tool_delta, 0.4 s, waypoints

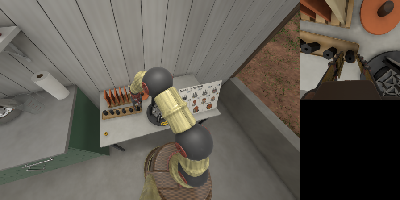R -114 866 470, 0 100 -1, 89 1 46, 45. Base. Camera 922, 0 84 54, 100 0 0

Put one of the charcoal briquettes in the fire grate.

R500500500500500500482 B500500500
